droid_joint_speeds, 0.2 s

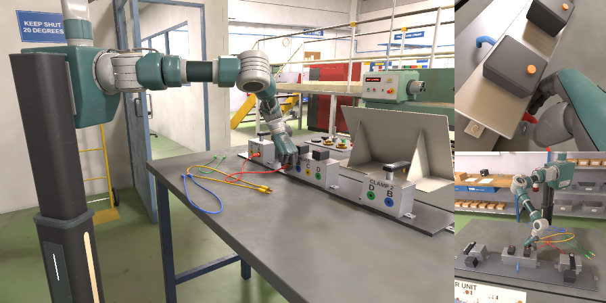R joints 93 73 -122 78 -103 73 -37, 462 -558 56, 27 13 -95, -61 -74 -27, 13, tips 12 32 124, 23 60 125, 7 60 125, -10 43 56, -22 42 51. Torso joints 805. Base. Camera -663 -704 415, 91 32 -26, 33 -95 -2

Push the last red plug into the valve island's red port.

[0.00, 0.00, 0.00, 0.01, 0.00, 0.00, 0.00, 0.84, 0.001, -0.007, -0.002, 0.000, 0.007, 0.000, 0.000, 0.000, 0.000, 0.000, 0.000, 0.000, 0.000, 0.000, 0.000, 0.000, 0.000, 0.000, 0.00]
